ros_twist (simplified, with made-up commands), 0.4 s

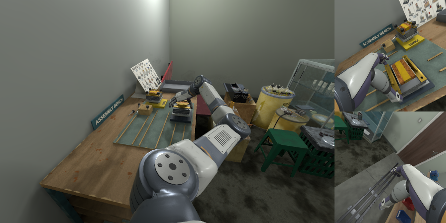R 625 1 272, 0 0 -100, 100 0 0, 96, tips 15 -12 123, 21 106 124, 4 106 125, -13 107 122, -28 104 102. L 243 850 119, 3 22 -97, 92 -39 -6, 96, tips 16 20 119, 21 -112 121, 3 -98 124, -12 -113 118, -28 -110 98. Base. Head 83 31. Camera 61 89 552, 10 85 -52, 99 -12 0

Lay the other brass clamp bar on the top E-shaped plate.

right_twist: {linear: {x: 0.000, y: 0.000, z: 0.000}, angular: {x: 0.00, y: 0.00, z: 0.00}}
right_gripper: {position: 0.096}
right_thumb: {thumb_x: 0.000, thumb_y: 0.000, thumb_z: 0.000}
right_index: {index_x: 0.000, index_y: 0.000, index_z: 0.000}
right_middle: {middle_x: 0.000, middle_y: 0.000, middle_z: 0.000}
right_ring: {ring_x: 0.000, ring_y: 0.000, ring_z: 0.000}
right_little: {little_x: 0.000, little_y: 0.000, little_z: 0.000}
left_twist: {linear: {x: 0.002, y: 0.010, z: -0.024}, angular: {x: 0.02, y: 0.00, z: -0.02}}
left_gripper: {position: 0.095}
left_thumb: {thumb_x: 0.000, thumb_y: 0.000, thumb_z: 0.000}
left_index: {index_x: 0.000, index_y: 0.000, index_z: 0.000}
left_middle: {middle_x: 0.000, middle_y: 0.000, middle_z: 0.000}
left_ring: {ring_x: 0.000, ring_y: 0.000, ring_z: 0.000}
left_little: {little_x: 0.000, little_y: 0.000, little_z: 0.000}
cmd_vel: {linear: {x: 0.000, y: 0.000}, angular: {z: 0.000}}
head: {pan: 0.00, tilt: 0.00}
